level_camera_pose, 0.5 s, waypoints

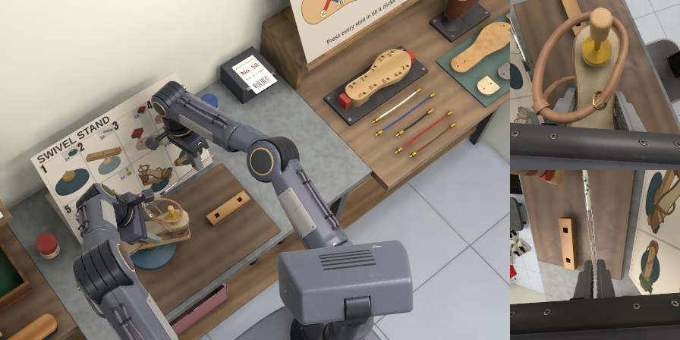R -83 1662 917, 27 93 -27, -65 38 66, 4. L -182 1664 735, 49 86 12, 23 0 -97, 51. Base. Camera 2590, 4 88 48, 100 -4 0
R479916479527593473435538566004 L455916434549586512523500403051 B500500500

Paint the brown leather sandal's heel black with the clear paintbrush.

R478916479529591471438541567000 L455916434549586511523500403032
